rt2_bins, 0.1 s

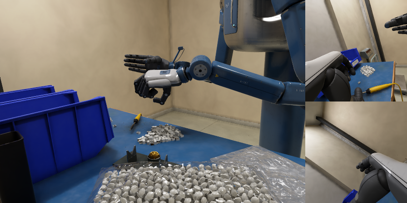R 656 -30 289, 74 66 16, 65 -76 11, 136, tips 21 -15 175, 30 148 177, 6 149 178, -18 150 173, -40 147 146. L 606 209 125, 43 -37 -82, -89 1 -46, 27, tips 23 -33 154, 24 -101 157, 9 -62 106, -14 -57 94, -30 -55 85. Camera 579 1109 342, 0 -97 -25, -100 1 -6

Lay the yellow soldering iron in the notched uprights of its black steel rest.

0 128 128 128 128 128 128 0 128 128 128 128 128 128 128 128 128 128 128 128 128 128 128 134 119 121 141 130 129 203 128 128 128 128 128 128 128 128 128 128 128 128 128 128 128
